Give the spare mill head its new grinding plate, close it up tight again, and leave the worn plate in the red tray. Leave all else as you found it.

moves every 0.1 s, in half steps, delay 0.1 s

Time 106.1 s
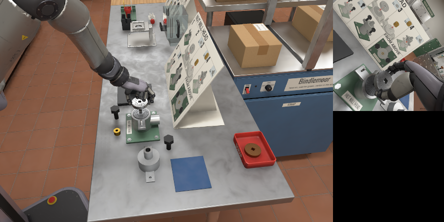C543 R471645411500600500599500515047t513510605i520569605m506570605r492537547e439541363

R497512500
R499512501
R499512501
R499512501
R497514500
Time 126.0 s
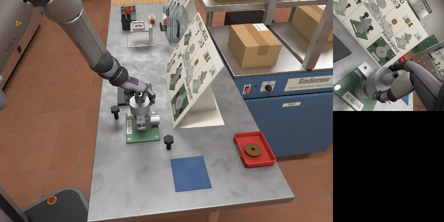C543 R471645410500600500600500510063t514503605i520578606m505578605r492536547e433537370

R499512501t501534494m500482497
R499512501t501533495i499483499
R497514500t501531496i499484500m500484498
R497514500t501529497i499486500m501485498
R497510500t500526497i499487500m501487498
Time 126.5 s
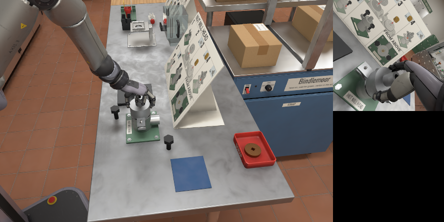C543 R471648410500600500600500510062t514502605i520577606m505577605r492536547e435540372

Rt500525498i499488500
Rt500524498m500488498
Rt501523499m500488499
R499498501i498489501
Rt501523499m500489499
R499500501t501521499i499490500m500490499
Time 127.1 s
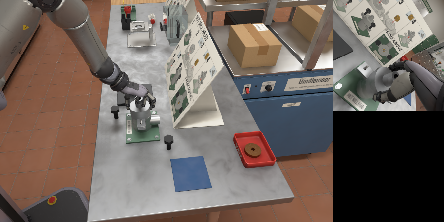C543 R471649410500600500600500510063t513502605i520577606m505577605r492536547e435540372

Rt500508500i500496500m500496500
Rt500499500i500501500m500501500
Rt500498500i500502500m500502500
Rt500497500i500503500m500503500
Rt500497500i500504500m500504500
Rt500496500i500504500m500504500r500499503
Rr500498505
R497494500t500497500i500502500m501503500r500498506
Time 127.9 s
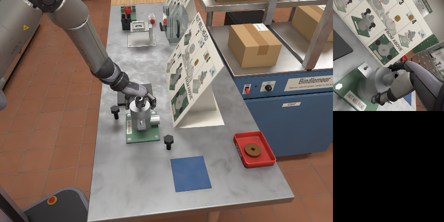C543 R471649410500600500600500510074t513497604i520583606m505582605r492536548e436541372

R497470500t500498500
R497438500r500499503
R499402501i499501500m500501500r500500502e446440462
R496378501t500504500i499498500m500496500e434432446
R480376508500496500500t500512500i500489500m500488500
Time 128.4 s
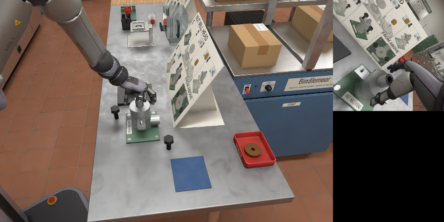C543 R471639410500600500600500510079t513493604i520586605m506585605r492534555e428533367

R460392518500494500500t500512500m500488500
R429440532499488501500t500511500i500491499m500488500
R405490544499482501500t500504500i500497500m500495500
R390534552499476501500t500504500i500496500m500496500
R390558552500474500500t500503500i500498500
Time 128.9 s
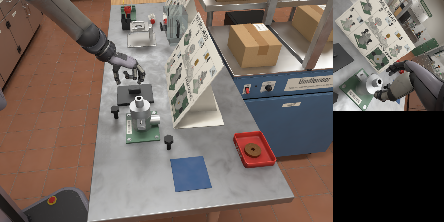C543 R462625414500600500599500515052t513507605i520573605m505571605r492534555e419526363

R412584543500480500500t500515499i499492500m500493499r500500499
R439604529t500502500i500499500m500498500r500500501
R467614514t500498500i500499500m500501500r500500501
R486610508
R494596503
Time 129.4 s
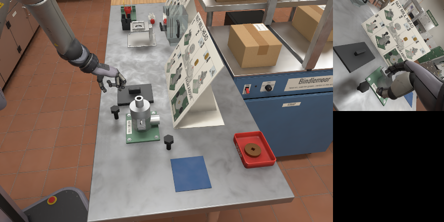C543 R446643422500600499596500527043t513512605i520569606m506568605r492534556e422535382

R497578500
R497552500
R497528500
hold
hold
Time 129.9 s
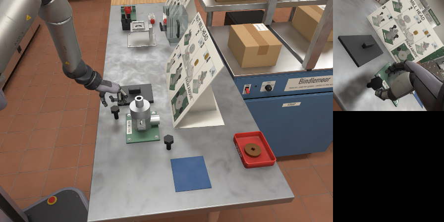C543 R446656422500600500596500527045t513510605i520568606m506569605r492534556e427543388

hold
hold
R497512500500492500500
R496526501500484500500
R496538501500484500500
R499538501
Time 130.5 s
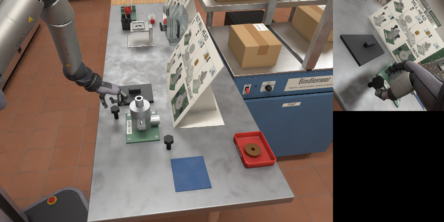C543 R446658422500600500595500530045t513510605i520568606m506569605r492534556e428544389

R499528501
hold
hold
Rt500504500i500496500m500496500
Rt500512500i500488500m500488500
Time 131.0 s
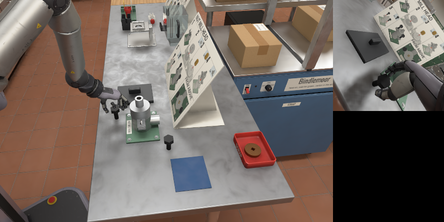C543 R446663422500600500594500534045t513510605i520568606m506569605r492534556e431549390

hold
Rt500511498i500495499m500495499r500500499
Rt502525492i499489497m499490496r500500497
Rt504538482i498481493m499483492
Rt505538481i498479492m499480491
